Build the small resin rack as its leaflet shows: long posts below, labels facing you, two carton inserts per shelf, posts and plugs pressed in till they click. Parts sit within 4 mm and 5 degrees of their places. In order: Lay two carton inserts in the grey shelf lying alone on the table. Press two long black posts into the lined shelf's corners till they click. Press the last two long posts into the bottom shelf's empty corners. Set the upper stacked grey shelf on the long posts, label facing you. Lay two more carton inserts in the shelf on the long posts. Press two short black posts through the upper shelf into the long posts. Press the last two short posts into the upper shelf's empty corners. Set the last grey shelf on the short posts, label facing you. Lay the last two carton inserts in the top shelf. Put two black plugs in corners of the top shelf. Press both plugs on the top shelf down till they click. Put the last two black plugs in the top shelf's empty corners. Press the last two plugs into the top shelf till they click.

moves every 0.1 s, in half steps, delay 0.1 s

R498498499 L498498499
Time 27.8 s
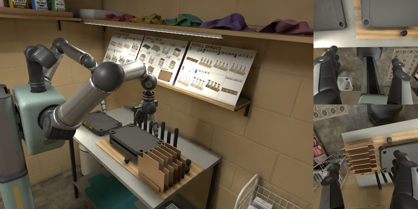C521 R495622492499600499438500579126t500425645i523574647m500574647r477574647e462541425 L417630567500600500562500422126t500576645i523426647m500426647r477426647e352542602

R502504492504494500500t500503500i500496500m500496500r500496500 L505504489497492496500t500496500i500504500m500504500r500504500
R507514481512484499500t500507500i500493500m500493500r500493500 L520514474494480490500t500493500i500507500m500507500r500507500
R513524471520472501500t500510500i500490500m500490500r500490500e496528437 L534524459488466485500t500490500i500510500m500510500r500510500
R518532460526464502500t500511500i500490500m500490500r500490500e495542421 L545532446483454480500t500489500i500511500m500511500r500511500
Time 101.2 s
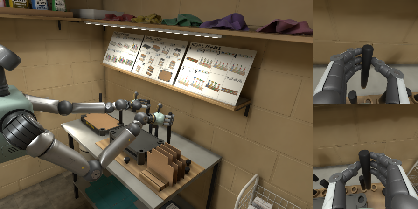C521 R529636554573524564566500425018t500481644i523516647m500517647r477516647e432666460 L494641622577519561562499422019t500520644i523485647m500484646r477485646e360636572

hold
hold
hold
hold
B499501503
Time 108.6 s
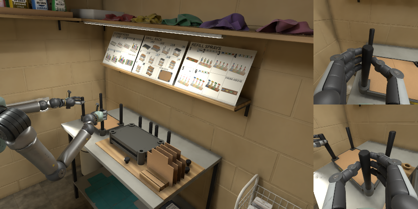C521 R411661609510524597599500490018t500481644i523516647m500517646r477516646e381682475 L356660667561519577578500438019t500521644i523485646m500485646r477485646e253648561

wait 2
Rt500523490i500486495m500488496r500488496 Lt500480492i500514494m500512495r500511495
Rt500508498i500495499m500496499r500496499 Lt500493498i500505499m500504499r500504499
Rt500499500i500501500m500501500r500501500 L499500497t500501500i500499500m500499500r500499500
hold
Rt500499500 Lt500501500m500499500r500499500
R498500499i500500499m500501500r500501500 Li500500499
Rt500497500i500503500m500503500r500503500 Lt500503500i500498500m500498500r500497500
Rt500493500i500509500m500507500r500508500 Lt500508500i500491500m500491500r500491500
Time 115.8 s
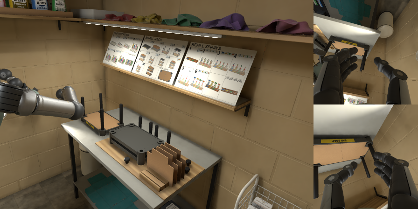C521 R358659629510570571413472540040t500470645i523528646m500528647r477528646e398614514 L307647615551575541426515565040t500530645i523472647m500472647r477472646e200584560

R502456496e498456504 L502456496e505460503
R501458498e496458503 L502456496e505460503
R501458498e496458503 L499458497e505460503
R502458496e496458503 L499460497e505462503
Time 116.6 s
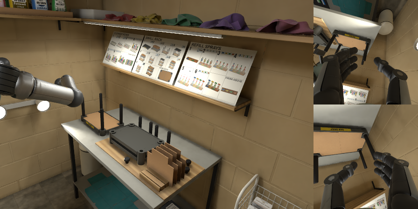C521 R358641629510570571413472540040t500470645i523528646m500528647r477528646e398596514 L307630615551575541426515565040t500530645i523472647m500472647r477472646e200565560

R501488498e496484503 L501488498
hold
hold
L502496496
hold
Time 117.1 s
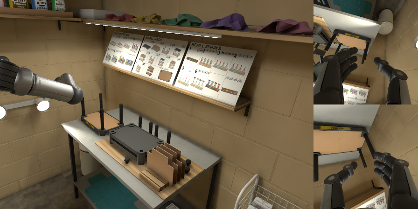C521 R358640629510570571413472540040t500470645i523528646m500528647r477528646e398592514 L307628615551575541426516565040t500530645i523472647m500472647r477472646e200562560

hold
R502496496 B502500496
B507499488
B514497477
B522495465
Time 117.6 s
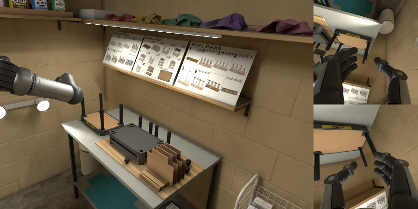C521 R361639629511570571413472541040t500470645i523528646m500528647r477528646e399592513 L310628615552575540427516566040t500530645i523472647m500472647r477472646e203562563

B528494455
B533493446
R502498496 B537492438
B540491432
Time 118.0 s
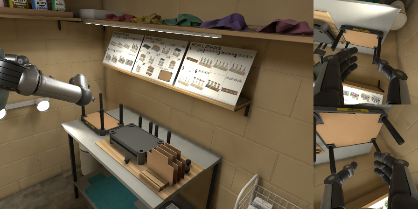C521 R391640629521570568420472553040t500470645i523528646m500528647r477528646e413591509 L339628623557575533436516575040t500530645i523472647m500472647r477472646e225562584

B543489427
B546488423
B546489423
B546489423
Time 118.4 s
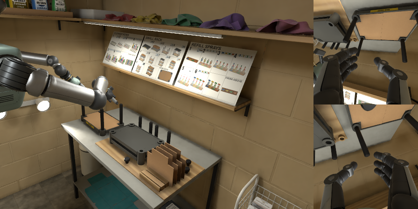C521 R438639620535570562433472569040t500470645i523528646m500528647r477528646e435592498 L386628625563575519454516587040t500530645i523472647m500472647r477472646e267562612

B544489425
B543489427
B538491435
B535492440
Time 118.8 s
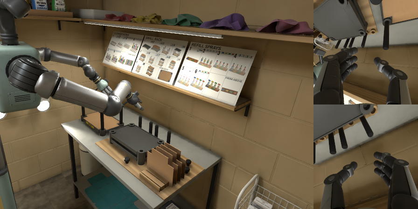C521 R485640599548570553451472582040t500470645i523528646m500528647r477528646e453592481 L436628616565576505475516596040t500530645i523472647m500472647r477472646e316561631

B530493449
B525495459
B519496469
B512498479
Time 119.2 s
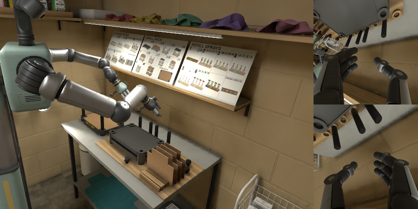C521 R515640579556570544464472589040t500470645i523528646m500528647r477528646e464592467 L468628603565576494491515598040t500530645i523472647m500472647r477472646e352561637

B506499490
hold
hold
hold
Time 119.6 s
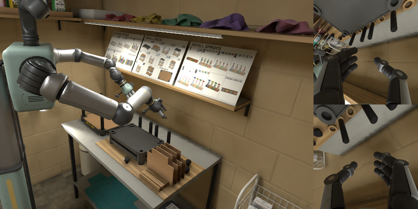C521 R521639573558570542468472590040t500470645i523528646m500528647r477528646e466592464 L476628599565576492495515599040t500530645i523472647m500472647r477472646e361561638

hold
hold
hold
hold
